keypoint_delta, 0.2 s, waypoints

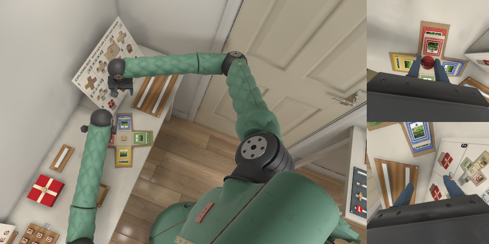R -163 1153 629, 0 100 0, -100 0 -5, 76. L -212 1195 410, 0 100 0, 4 0 100, 32. Base. Camera 2076, 11 92 39, 99 -12 0

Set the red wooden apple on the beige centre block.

R500500500 L548508515496501495503501504 B500500500
